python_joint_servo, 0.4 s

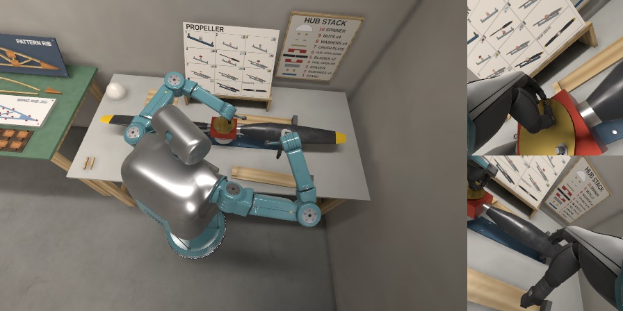R joints 76 69 -38 126 79 -90 35, 450 -289 293, 0 0 -100, 97 26 0, 96, tips 15 -22 118, 21 115 118, 4 117 120. L joints 110 12 -104 99 68 -97 123, 517 53 172, 0 0 -100, -81 -58 0, 8, tips 17 -30 107, 18 -63 108, 6 -43 74. Torso joints 275. Base. Camera -155 -367 1199, 42 23 -88, 55 -83 4
right.servo_j([1.332, 1.207, -0.670, 2.201, 1.375, -1.565, 0.619])
right.gripper.move(0.096)
right.move_thumb(0.015, -0.022, 0.118)
right.move_index(0.021, 0.115, 0.118)
right.move_middle(0.004, 0.117, 0.120)
left.servo_j([1.922, 0.201, -1.818, 1.729, 1.186, -1.685, 2.142])
left.gripper.move(0.008)
left.move_thumb(0.017, -0.030, 0.107)
left.move_index(0.018, -0.063, 0.108)
left.move_middle(0.006, -0.043, 0.074)
torso.move(0.275)
base.move(0.000, 0.000, 0.000)

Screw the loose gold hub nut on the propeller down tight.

right.servo_j([1.331, 1.206, -0.671, 2.200, 1.374, -1.563, 0.619])
right.move_thumb(0.015, -0.023, 0.118)
left.servo_j([1.927, -0.014, -1.877, 1.354, 1.503, -1.878, 2.569])
left.move_thumb(0.017, -0.031, 0.107)
left.move_middle(0.006, -0.044, 0.074)
